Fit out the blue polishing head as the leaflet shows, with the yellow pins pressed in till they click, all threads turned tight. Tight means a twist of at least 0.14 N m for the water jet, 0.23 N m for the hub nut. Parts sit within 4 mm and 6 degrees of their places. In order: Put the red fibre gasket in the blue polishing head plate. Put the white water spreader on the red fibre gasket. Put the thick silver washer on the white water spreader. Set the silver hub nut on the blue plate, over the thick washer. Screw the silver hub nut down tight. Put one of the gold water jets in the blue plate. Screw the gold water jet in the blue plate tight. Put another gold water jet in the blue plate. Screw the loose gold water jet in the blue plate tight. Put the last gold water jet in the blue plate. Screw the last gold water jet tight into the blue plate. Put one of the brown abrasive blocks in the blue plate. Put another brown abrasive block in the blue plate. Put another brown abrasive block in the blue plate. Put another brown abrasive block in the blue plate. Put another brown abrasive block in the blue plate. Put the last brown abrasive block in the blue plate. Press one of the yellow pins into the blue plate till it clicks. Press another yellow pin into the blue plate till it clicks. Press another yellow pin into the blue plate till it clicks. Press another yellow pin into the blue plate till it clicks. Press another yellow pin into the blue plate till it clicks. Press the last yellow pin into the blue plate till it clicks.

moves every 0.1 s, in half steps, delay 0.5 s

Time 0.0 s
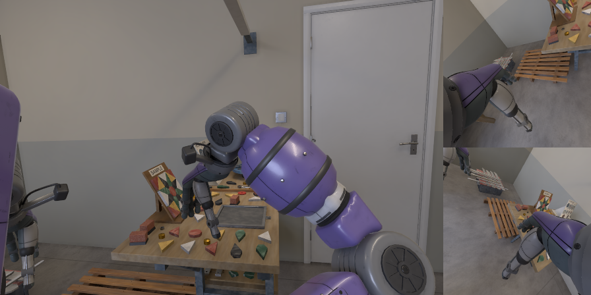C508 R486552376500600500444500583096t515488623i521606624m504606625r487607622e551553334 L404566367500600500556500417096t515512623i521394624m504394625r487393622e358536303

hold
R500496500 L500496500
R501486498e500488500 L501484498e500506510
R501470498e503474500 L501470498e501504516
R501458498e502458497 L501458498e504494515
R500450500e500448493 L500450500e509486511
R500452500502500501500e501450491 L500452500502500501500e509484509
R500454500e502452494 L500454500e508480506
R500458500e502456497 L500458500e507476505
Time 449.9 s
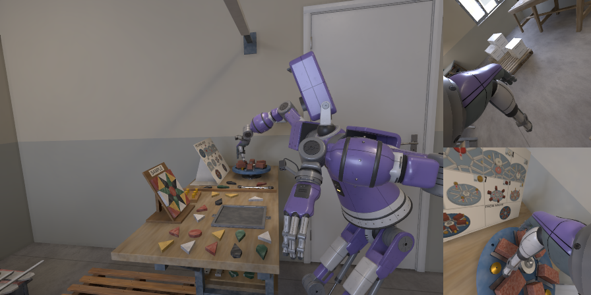C508 R526582690500600500466500594060t515496624i515597626m506544574r490540565e595502633 L541576400500600500553500585096t515512623i521394624m504394625r487393622e623538391

R443514386500468500500t500512500i500489500
R440518387499468502500t500512500i500494500
R435522391497470500500t500510500i500497500e454522502
R421524398497470500500t500505500e437530499
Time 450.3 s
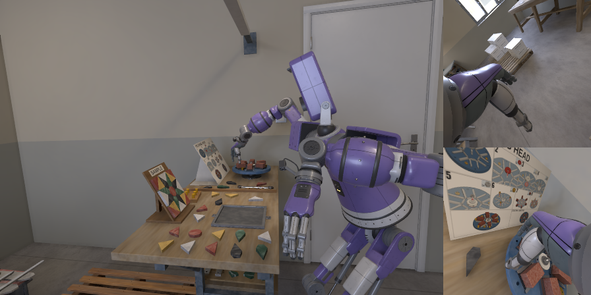C508 R515582668500600501447499585044t515504624i515582625m506544574r490540565e592497630 L541576400500600500553500585096t515512623i521394624m504394625r487393622e623538391

R410524409500470500500i500493499e425530491
R400524420500470500500t500501500i500499500e413526478
R394522428499470502500t500501500i500499500e406520463
R392520431499470502500t501510498i501494498m500500499r500500499e404516449
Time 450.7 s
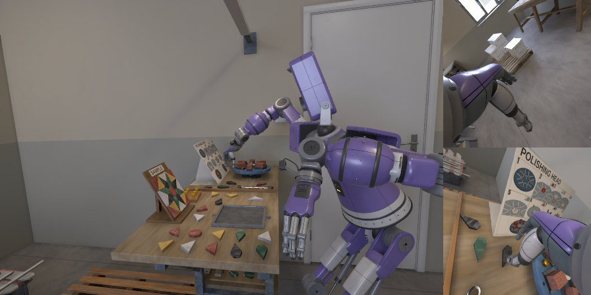C508 R503585644500600501429499571025t515517624i515571626m506544574r490540565e585500630 L541576400500600500553500585096t515512623i521394624m504394625r487393622e623538391

R393520430499470502500t500503500i500501500m500499500r500500501
R391522428499470502500t500501500m500500501
R392520431499472502500m500500501r500500501
R398520436500474503500
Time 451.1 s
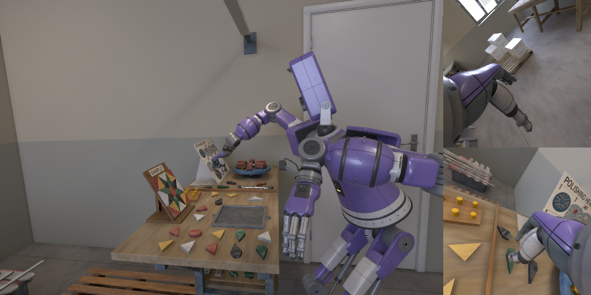C508 R484590625501600501416500554020t515520624i515568625m506544574r490540565e567505625 L541576400500600500553500585096t515512623i521394624m504394625r487393622e623538391

R412516445500478503500
R432512457500482503500
R452508471499488502500
R475502487499494502500
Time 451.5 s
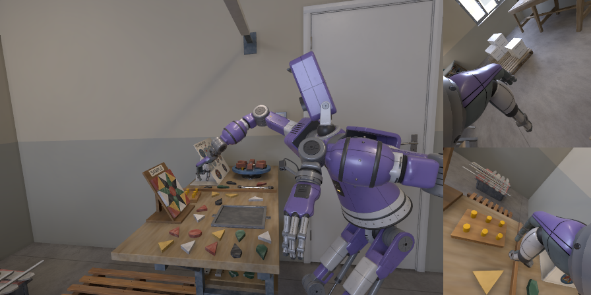C508 R462595610501600501406501535016t515525624i515568625m506544574r490540566e547512612 L541576400500600500553500585096t515512623i521394624m504394625r487393622e623538391

hold
R497498500500498503500
hold
hold
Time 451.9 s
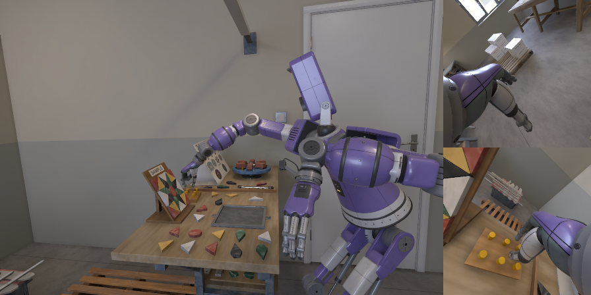C508 R446598599501600501402501521017t515524624i515569625m506544574r490540566e537522603 L541576400500600500553500585096t515512623i521394624m504394625r487393622e623538391

R499518502
R497534500
R498542499
R498534499
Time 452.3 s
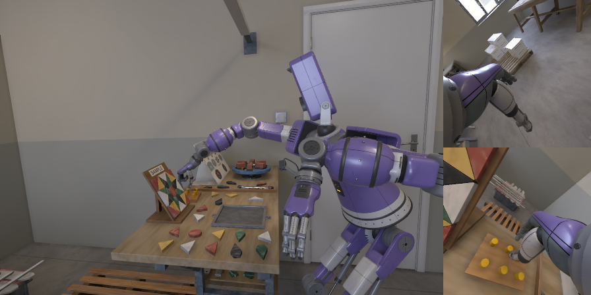C508 R444598598500600500402500518017t515524624i515569625m506544574r490540566e537522603 L541576400500600500553500585096t515512623i521394624m504394625r487393622e623538391

R500522500
hold
hold
hold
